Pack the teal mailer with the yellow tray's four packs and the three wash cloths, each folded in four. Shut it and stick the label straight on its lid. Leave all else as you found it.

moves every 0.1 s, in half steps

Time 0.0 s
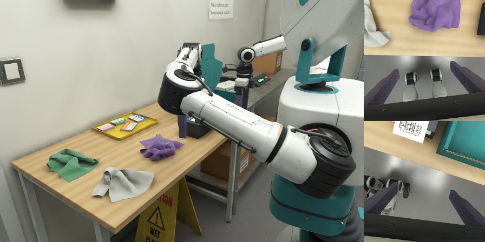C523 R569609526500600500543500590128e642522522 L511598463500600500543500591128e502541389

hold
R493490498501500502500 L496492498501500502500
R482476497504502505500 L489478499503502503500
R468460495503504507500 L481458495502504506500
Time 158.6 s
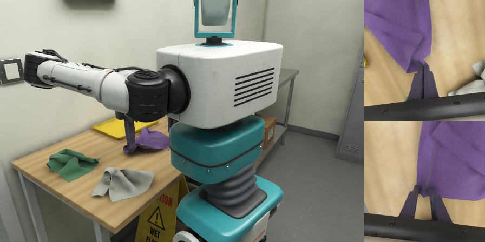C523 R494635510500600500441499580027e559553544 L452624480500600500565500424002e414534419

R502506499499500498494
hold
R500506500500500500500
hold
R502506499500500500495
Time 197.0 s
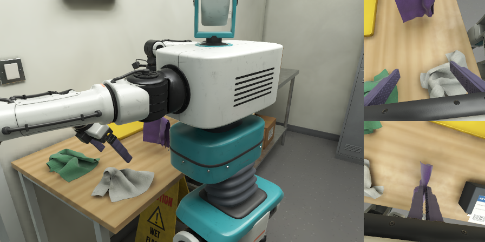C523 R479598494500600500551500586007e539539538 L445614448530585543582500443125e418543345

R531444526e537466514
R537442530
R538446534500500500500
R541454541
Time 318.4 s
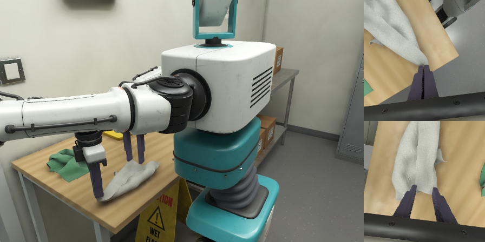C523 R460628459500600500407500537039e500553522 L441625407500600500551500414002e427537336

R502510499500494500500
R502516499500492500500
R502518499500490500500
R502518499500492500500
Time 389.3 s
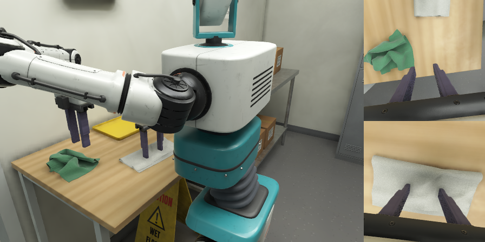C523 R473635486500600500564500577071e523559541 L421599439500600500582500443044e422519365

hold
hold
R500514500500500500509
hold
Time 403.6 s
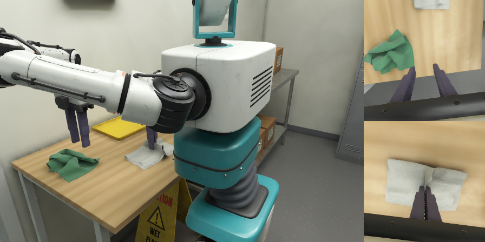C523 R473628486500600500563500577003e523556541 L421599439500600500582500443044e422519365

R500484500
R500486500
R500488500
R500492500
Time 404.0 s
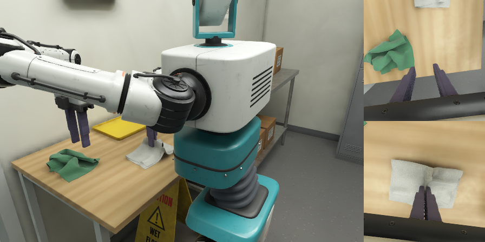C523 R473625486500600500563500577003e523555541 L421599439500600500582500443044e422519365

R500496500
hold
hold
R500496500
R500492500
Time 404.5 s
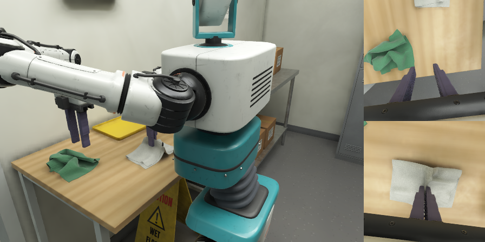C523 R473625486501600500563500577003e523554542 L421599439500600500582500443044e422519365

R500486500
R500482500
R500482500
R500482500e500484503
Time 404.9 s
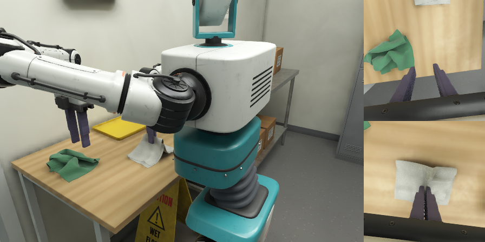C523 R473622486500600500563500577003e523553542 L421599439500600500582500443044e422519365

R500486500
R500490500
R500494500
hold
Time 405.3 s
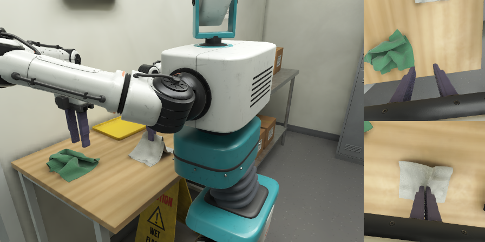C523 R473619486500600500563500577003e523551542 L421599439500600500582500443044e422519365

hold
R500494500
R500486500
R500478500
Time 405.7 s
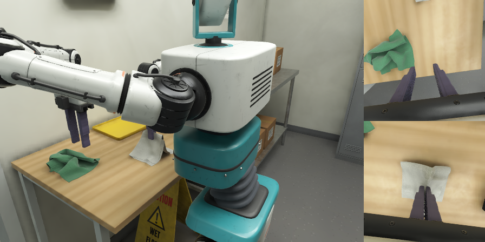C523 R473617486500600500563500577003e523550542 L421599439500600500582500443044e422519365

R500472500
R500468500
R500468500
R500468500
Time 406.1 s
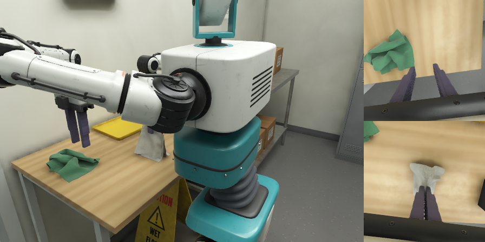C523 R473611486500600500563500577003e522547542 L421599439500600500582500443044e422519365

R500468500
R500468500
R500470500
R500476500
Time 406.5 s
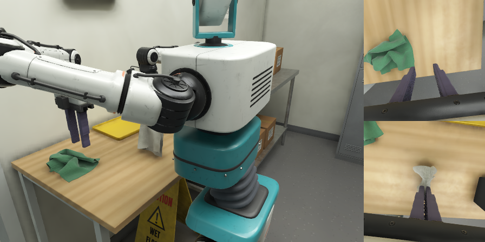C523 R473604486500600500563500577003e522544542 L421599439500600500582500443044e422519365

R500484500
R500492500
hold
hold
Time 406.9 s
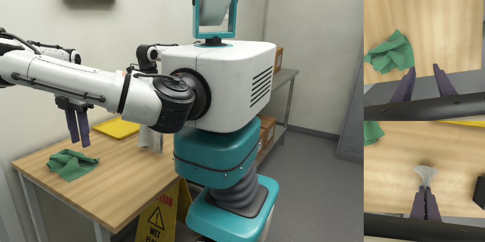C523 R473602486501600500563500577003e522543542 L421599439500600500582500443044e422519365

hold
hold
hold
hold
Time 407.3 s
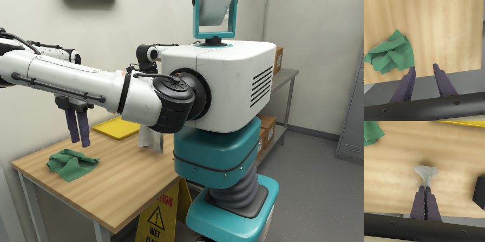C523 R473602486501600500563500577003e522543542 L421599439500600500582500443044e422519365

hold
hold
R509488508
R518474519
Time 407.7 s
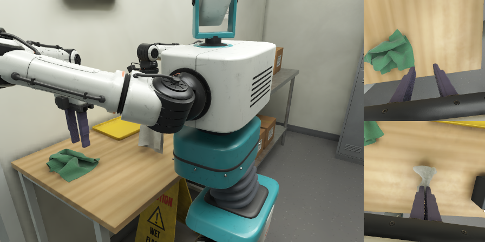C523 R474600487500600500563500577003e523542542 L421599439500600500582500443044e422519365

R528460529498498501500
R536450535500496500500
R538446538
R538446538502498499500
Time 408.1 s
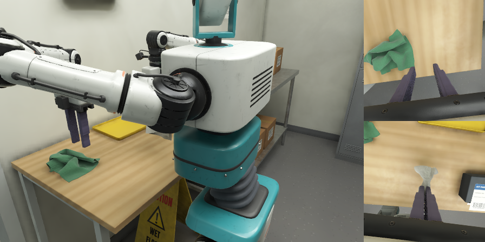C523 R482589495500600500562500579003e532538547 L421599439500600500582500443044e422519365

R541450541499496498500e558476518
R545456546499496498500e567470516
R546464551e572472514
R545474553502498499500e574486512
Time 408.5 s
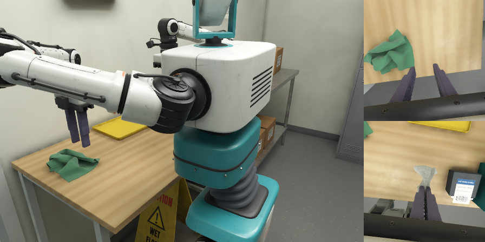C523 R492580505499600500560501580003e547532550 L421599439500600500582500443044e422519365

R546482558
R546488561502498499500
R546492561502498499500
R549496561502498499500
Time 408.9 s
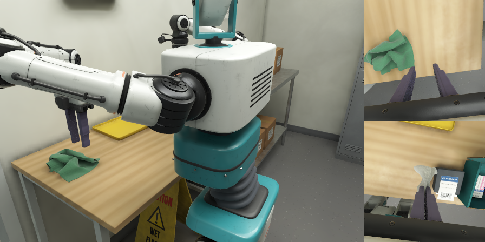C523 R502577518500600500559500581003e563534551 L421599439500600500582500443044e422519365

R547494562500498500500
R546494561
R546494561502498499500
R547494562
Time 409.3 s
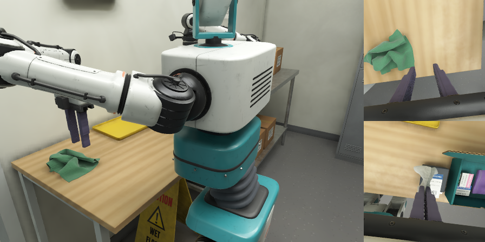C523 R513576532500600500558500582003e579537549 L421599439500600500582500443044e422519365

R546496563
R544498562
R544498562502498499500
R544500565
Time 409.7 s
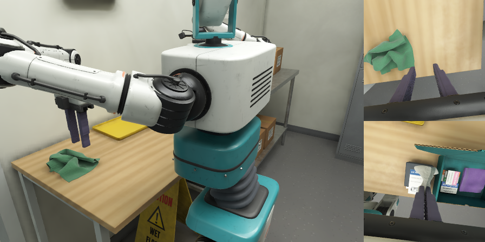C523 R523575546500600500557500582003e590539545 L421599439500600500582500443044e422519365

R544500565
R543500563
R543502563
R544502565
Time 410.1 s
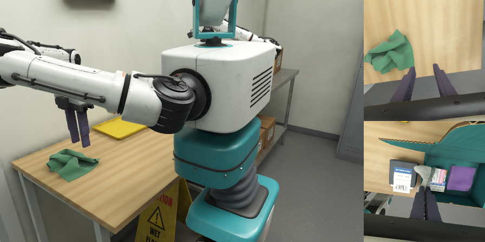C523 R532576558500600500557500582003e598540542 L421599439500600500582500443044e422519365

R543502566
R541502564
R543500563
R543500563
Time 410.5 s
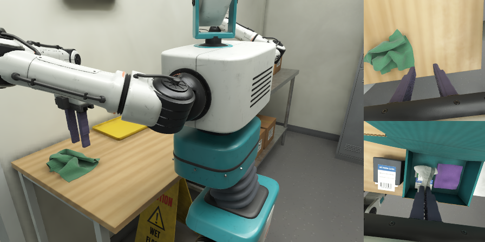C523 R543576574500600499557500582003e601541540 L421599439500600500582500443044e422519365

R541502564
R543502566
R544502565
R543502563
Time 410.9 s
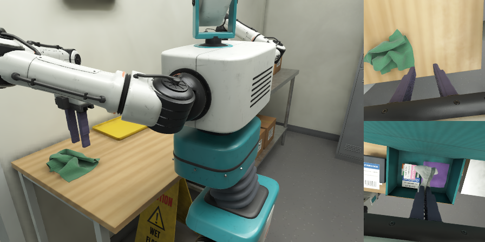C523 R553576588500600499557501582003e601541540 L421599439500600500582500443044e422519365

R540510563
R538520560
R534538552
R527554543
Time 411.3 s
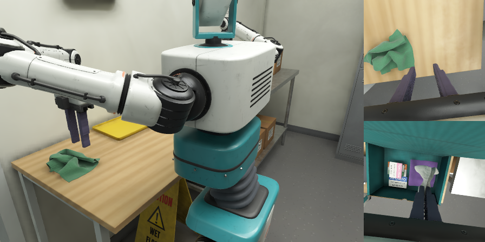C523 R561583600500600500557500582003e599541541 L421599439500600500582500443044e422519365

R519564531
R515568522
R510558515
R506540511
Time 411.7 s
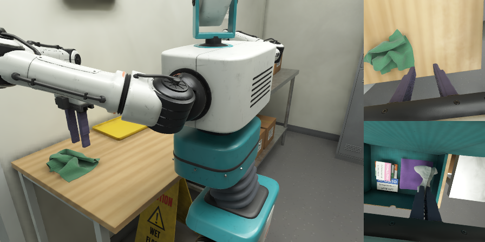C523 R564596605500600500557500582003e600541540 L421599439500600500582500443044e422519365

R502520506
hold
hold
hold
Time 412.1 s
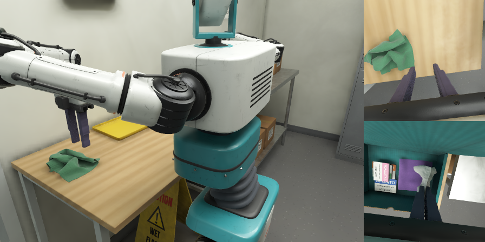C523 R564598605500600500557500582003e601541540 L421599439500600500582500443044e422519365

hold
hold
hold
hold
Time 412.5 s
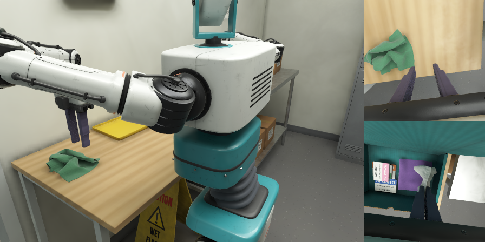C523 R564598605500600500557500582003e601541540 L421599439500600500582500443044e422519365

hold
hold
hold
hold
